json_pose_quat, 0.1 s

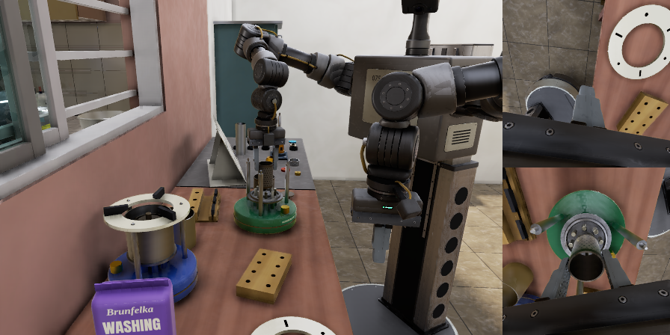R 459 -164 190, 0 0 -100, -96 27 0, 47. L 499 371 182, -1 0 -100, 81 -59 0, 0. Base. Camera 956 796 542, -40 -86 -31, -91 42 0
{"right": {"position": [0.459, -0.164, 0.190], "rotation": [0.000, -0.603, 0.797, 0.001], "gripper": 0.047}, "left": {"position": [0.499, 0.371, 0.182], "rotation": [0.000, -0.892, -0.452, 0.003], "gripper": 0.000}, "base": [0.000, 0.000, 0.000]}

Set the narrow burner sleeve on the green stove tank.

{"right": {"position": [0.459, -0.163, 0.187], "gripper": 0.043}, "left": {"rotation": [0.000, -0.892, -0.452, 0.004]}}
